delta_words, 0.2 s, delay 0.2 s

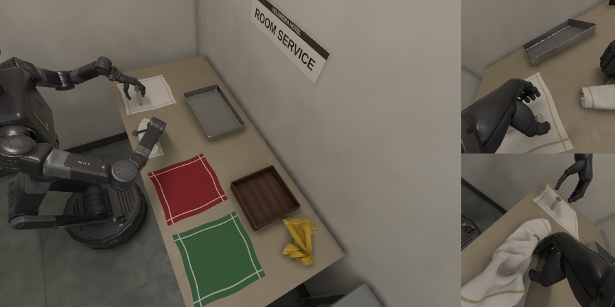R -338 1053 809, 0 100 0, -45 0 90, 34, tips 15 22 124, 21 71 125, 4 72 125, -13 72 122, -28 74 110. L -471 973 1037, 10 97 -21, -89 -1 -45, 60, tips 15 -10 124, 21 -84 125, 4 -85 125, -13 -85 122, -28 -87 109. Base. Camera 1875, 7 82 56, 100 -8 0

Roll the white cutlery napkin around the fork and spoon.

R down 5 close 1t500500500i500500500m500501500r500501500 L right 0 open 1t500500500i500500500m500500500r500500500l500500500 B500500500
